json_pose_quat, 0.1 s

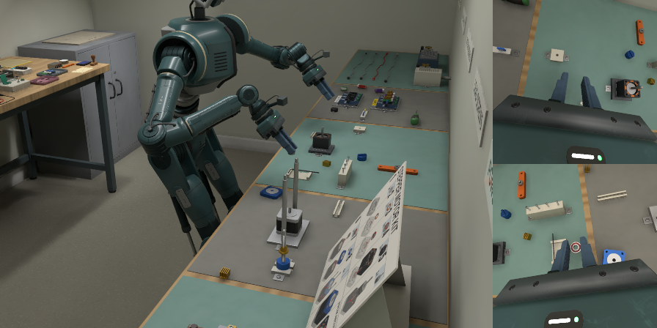R 456 -311 120, 67 4 -74, 7 -100 1, 21. L 473 198 148, 67 -6 -74, -10 -100 0, 26. Base. Camera 820 -1769 714, -30 87 -40, 94 33 0
{"right": {"position": [0.456, -0.311, 0.120], "rotation": [0.008, -0.932, -0.032, -0.361], "gripper": 0.021}, "left": {"position": [0.473, 0.198, 0.148], "rotation": [0.016, 0.932, -0.045, 0.360], "gripper": 0.026}, "base": [0.000, 0.000, 0.000]}

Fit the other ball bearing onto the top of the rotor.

{"right": {"position": [0.468, -0.257, 0.126], "rotation": [0.026, -0.931, -0.070, -0.357], "gripper": 0.012}, "left": {"rotation": [0.017, 0.932, -0.046, 0.360]}}
